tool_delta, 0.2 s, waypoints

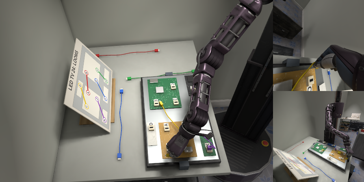R 97 936 409, -20 98 7, -59 -7 -80, 0, tips 13 35 106, 14 45 106, 6 38 53, -9 36 47, -18 35 43. Base. Camera 1040, -5 78 63, 100 6 0

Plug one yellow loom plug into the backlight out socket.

R498501498500502502500t502523491i504478490m500500499r500500500l500500500 B500500500
